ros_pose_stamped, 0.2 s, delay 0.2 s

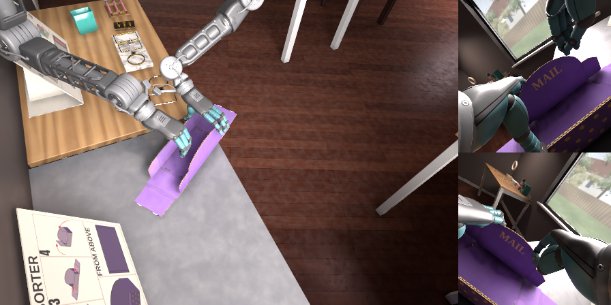R 423 -16 891, 16 11 -98, 81 56 19, 0, tips 21 65 112, 21 73 126, -1 66 123, -14 74 122. L 353 112 830, 26 8 -96, -89 -37 -27, 96, tips 15 36 106, 21 -130 107, 4 -131 108, -13 -131 104. Base. Camera 924 -209 1607, -46 36 -81, 53 84 7
right_pose: {position: {x: 0.4229, y: -0.0160, z: 0.8905}, orientation: {x: 0.463, y: 0.881, z: 0.084, w: 0.044}}
right_gripper: {position: 0.0000}
right_thumb: {thumb_x: 0.0208, thumb_y: 0.0646, thumb_z: 0.1115}
right_index: {index_x: 0.0209, index_y: 0.0729, index_z: 0.1258}
right_middle: {middle_x: -0.0007, middle_y: 0.0663, middle_z: 0.1231}
right_ring: {ring_x: -0.0141, ring_y: 0.0742, ring_z: 0.1221}
left_pose: {position: {x: 0.3534, y: 0.1125, z: 0.8298}, orientation: {x: -0.822, y: 0.553, z: -0.084, w: 0.106}}
left_gripper: {position: 0.0960}
left_thumb: {thumb_x: 0.0150, thumb_y: 0.0365, thumb_z: 0.1060}
left_index: {index_x: 0.0211, index_y: -0.1300, index_z: 0.1068}
left_middle: {middle_x: 0.0038, middle_y: -0.1308, middle_z: 0.1078}
left_ring: {ring_x: -0.0128, ring_y: -0.1305, ring_z: 0.1041}
base: {forward: 0.0000, left: 0.0000, turn_left: 0.000}

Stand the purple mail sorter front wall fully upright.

right_pose: {position: {x: 0.4251, y: -0.0174, z: 0.8914}, orientation: {x: 0.477, y: 0.873, z: 0.089, w: 0.049}}
right_thumb: {thumb_x: 0.0203, thumb_y: 0.0597, thumb_z: 0.1145}
right_index: {index_x: 0.0209, index_y: 0.0772, index_z: 0.1258}
right_middle: {middle_x: -0.0024, middle_y: 0.0694, middle_z: 0.1237}
right_ring: {ring_x: -0.0128, ring_y: 0.0728, ring_z: 0.1220}
left_pose: {position: {x: 0.3531, y: 0.1154, z: 0.8246}, orientation: {x: -0.819, y: 0.555, z: -0.087, w: 0.116}}
left_thumb: {thumb_x: 0.0127, thumb_y: 0.0348, thumb_z: 0.1075}
left_index: {index_x: 0.0220, index_y: -0.1281, index_z: 0.1086}
left_middle: {middle_x: 0.0039, middle_y: -0.1310, middle_z: 0.1077}
left_ring: {ring_x: -0.0128, ring_y: -0.1305, ring_z: 0.1040}
